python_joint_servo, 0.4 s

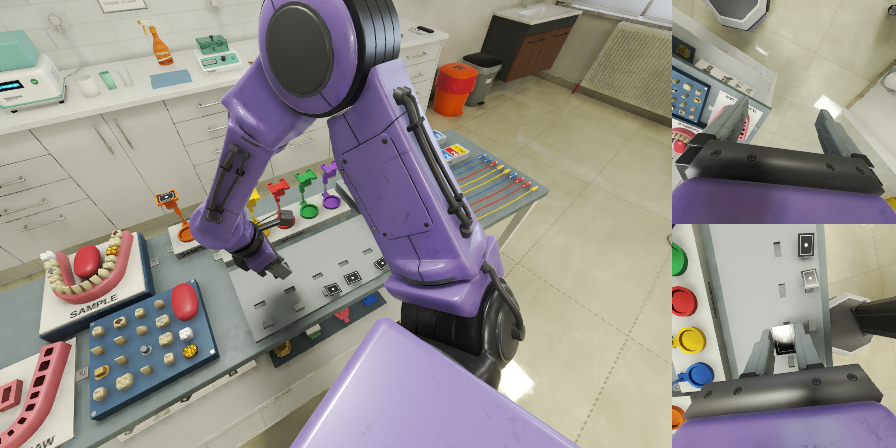R joints 146 5 11 117 -23 -57 -17, 410 -266 109, -15 -34 -93, -94 34 3, 30. L joints 161 -17 -50 107 52 -89 -29, 380 447 343, 0 0 -100, 0 100 0, 94. Torso joints 826. Base. Head -53 48. Camera 98 -63 650, 40 -53 -75, -80 -61 0
right.servo_j([2.546, 0.081, 0.190, 2.045, -0.409, -1.003, -0.297])
right.gripper.move(0.030)
left.servo_j([2.814, -0.288, -0.877, 1.871, 0.906, -1.549, -0.503])
left.gripper.move(0.094)
torso.move(0.826)
base.move(0.000, 0.000, 0.000)
head.move(-0.920, 0.845)

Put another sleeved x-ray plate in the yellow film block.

right.servo_j([2.504, 0.206, 0.190, 1.668, -0.226, -1.381, -0.423])
right.gripper.move(0.028)
left.servo_j([2.814, -0.289, -0.877, 1.868, 0.906, -1.551, -0.501])
